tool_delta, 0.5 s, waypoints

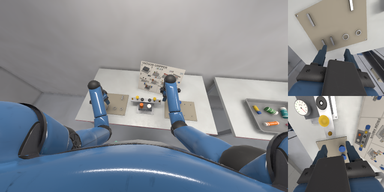R 176 732 431, 0 100 0, 10 0 100, 62. L -338 751 397, 0 100 0, 81 0 -58, 59. Base. Head 6 59. Camera 894, 0 86 51, 100 0 0

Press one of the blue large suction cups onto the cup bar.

R407521578500500500500 L500500500 B500500500
